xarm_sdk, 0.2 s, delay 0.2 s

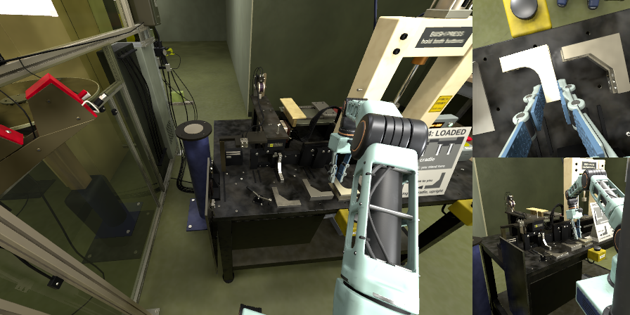R 615 -113 60, -24 -7 -97, -35 94 2, 23. Base. Camera 2 156 611, 74 19 -65, 25 -97 0
arm.set_servo_cartesian([614.9, -113.0, 59.8, 178.7, -14.6, -159.1])
arm.set_gripper_position(143)
base.move(0.0, 0.0, 0.0)

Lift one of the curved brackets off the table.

arm.set_servo_cartesian([615.7, -104.1, 90.1, 175.3, 1.7, -154.6])
arm.set_gripper_position(0)
base.move(0.0, -0.2, 0.0)
